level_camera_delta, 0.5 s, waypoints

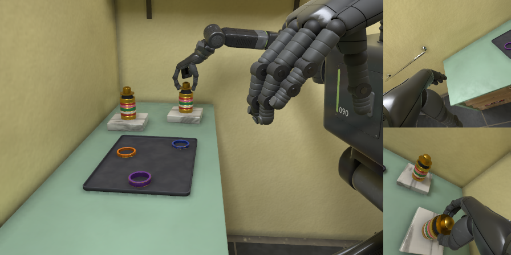R -17 267 1148, 1 100 0, -93 1 36, 45, tips 14 17 124, 24 76 125, 6 77 126, -10 40 60, -21 40 54. L 128 87 298, 0 100 0, 99 0 14, 96, tips 15 12 123, 21 -106 124, 4 -106 125, -13 -107 122, -28 -104 102. Base. Camera 1179, 1 36 93, 100 -2 0

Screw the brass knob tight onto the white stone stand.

R500499500501614501485t502513498i499492499m500490498r500501496l500501498 L500500500 B500500500
